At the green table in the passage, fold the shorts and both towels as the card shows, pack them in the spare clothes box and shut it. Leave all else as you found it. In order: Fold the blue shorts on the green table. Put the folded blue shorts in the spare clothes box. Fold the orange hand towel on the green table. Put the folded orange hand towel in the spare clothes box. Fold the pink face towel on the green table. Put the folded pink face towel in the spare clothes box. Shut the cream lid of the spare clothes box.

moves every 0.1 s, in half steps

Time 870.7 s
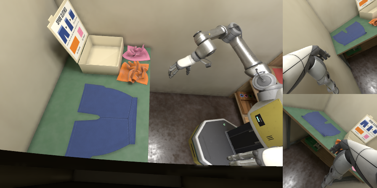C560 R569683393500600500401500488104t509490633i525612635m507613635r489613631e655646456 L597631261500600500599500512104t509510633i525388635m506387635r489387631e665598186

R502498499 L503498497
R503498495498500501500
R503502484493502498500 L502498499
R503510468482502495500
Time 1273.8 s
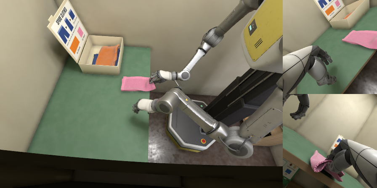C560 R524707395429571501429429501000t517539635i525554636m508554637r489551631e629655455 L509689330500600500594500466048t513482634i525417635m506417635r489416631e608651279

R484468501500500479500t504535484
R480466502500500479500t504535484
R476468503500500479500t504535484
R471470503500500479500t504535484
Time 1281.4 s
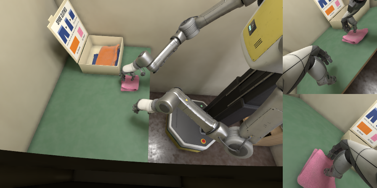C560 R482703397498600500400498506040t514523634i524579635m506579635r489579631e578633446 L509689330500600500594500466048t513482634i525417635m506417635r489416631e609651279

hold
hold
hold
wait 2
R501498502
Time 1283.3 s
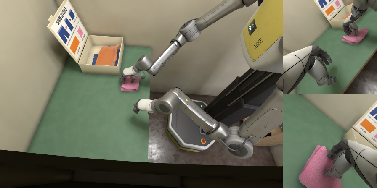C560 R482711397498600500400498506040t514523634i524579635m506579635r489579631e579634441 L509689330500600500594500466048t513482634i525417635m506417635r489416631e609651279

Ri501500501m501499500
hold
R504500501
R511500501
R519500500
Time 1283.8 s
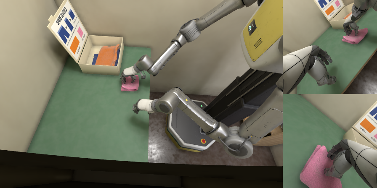C560 R483711397498600500400498506039t514524634i525579636m507579635r489579631e580635442 L509689330500600500594500466048t513482634i525417635m506417635r489416631e609651279

R525500500e509504516
R528500502i500499499
R530500501t500498500m499499500
R531500499
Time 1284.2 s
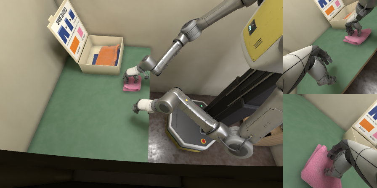C560 R488711396498600500400498506039t514524634i525579635m507579635r489579631e583637446 L509689330500600500594500466048t513482634i525417635m506417635r489416631e609651279

R532502501
R532502501t500497500i499499500
R533500498
R534500500
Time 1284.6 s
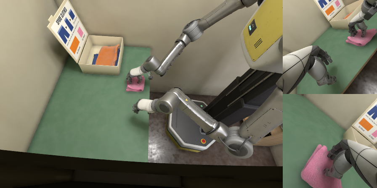C560 R494711396498600500400498505040t514523634i525579635m506579635r489579631e587639449 L509689330500600500594500466048t513482634i525417635m506417635r489416631e609651279

R532500501
R532502501
R529502499m500500499
R527500500
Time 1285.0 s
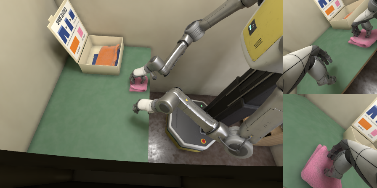C560 R500711396498600500400498506040t514523634i524579635m506579635r489579631e591641451 L509689330500600500594500466048t513482634i525417635m506417635r489416631e609651279

R527502500
R523500501i501499500e507502508
R515500500e500498506
Rm501499501
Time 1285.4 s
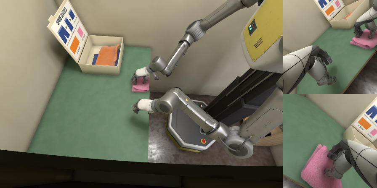C560 R503711395498600500400498506040t514523634i525578635m506579635r489579631e593642453 L509689330500600500594500466048t513482634i525417635m506417635r489416631e609651279

hold
hold
R511500501
R519500500
R525500500t500498501i499499500
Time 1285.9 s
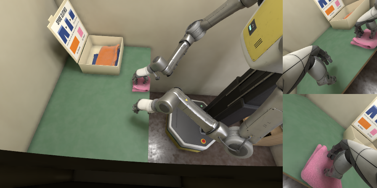C560 R504711395498600500400498505039t514523634i525578635m507579636r489579631e594643454 L509689330500600500594500466048t513482634i525417635m506417635r489416631e609651279

R527500500
R527500500
R527502500
R525502500m499500499
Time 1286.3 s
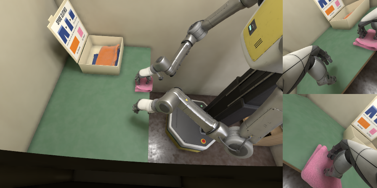C560 R510711395498600500400498505039t514523634i525578635m507579636r489579631e598644455 L509689330500600500594500466048t513482634i525417635m506417635r489416631e609651279

R523500501
Ri500500499
Rt500497500i500500499m500499500
R504502501i501500500
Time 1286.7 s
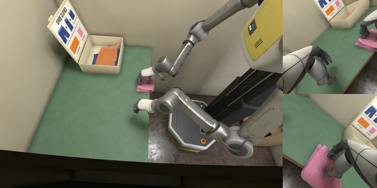C560 R512711395498600500400498506040t514523634i525579635m506579635r489579631e600645456 L509689330500600500594500466048t513482634i525417635m506417635r489416631e609651279

Ri500500501
hold
R504498501t499495500i500502500m500501500r500502500
R504478501t499491500i500506500m500505500r500505500
R506458500499500503500t498487499i500510499m500510500r500509500
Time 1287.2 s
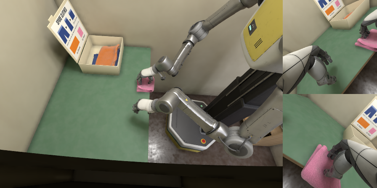C560 R512709395498600500400498505045t513519634i525581635m506580635r489581631e600645457 L509689330500600500594500466048t513482634i525417635m506417635r489416631e609651279

R508458500500500508500t498488499i500512500m500512500r500510500e503496518
R513468502502500514500t499491500i500511500m500511500r500511500
R523474499502500518500t499493500i500510500m500510500r500511500
R533480498500500521500t499495500i500507500m500507500r500509500
